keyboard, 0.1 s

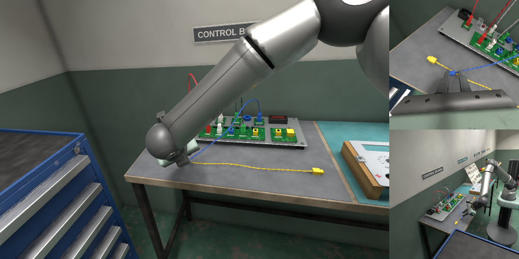R -72 378 510, 6 70 71, 92 -32 23, 22. Base. Camera 438, -5 49 87, 100 10 0

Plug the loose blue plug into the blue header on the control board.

> r2 w2 k3 e5 j3
